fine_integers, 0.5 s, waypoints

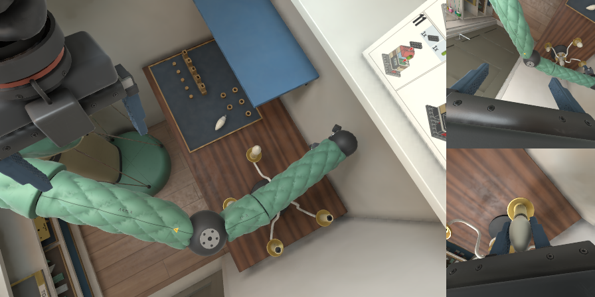R 1012 -247 263, -1 -1 -100, 97 -25 -1, 34. L 464 -316 933, -6 -28 -96, 83 51 -20, 110. Base. Camera 601 -399 1215, 5 24 -97, 99 -11 2
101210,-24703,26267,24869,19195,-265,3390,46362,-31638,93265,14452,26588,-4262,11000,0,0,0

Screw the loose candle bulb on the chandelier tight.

101242,-24685,26225,28933,12095,-284,4590,46380,-31624,93254,14448,26582,-4278,11000,0,-1,0
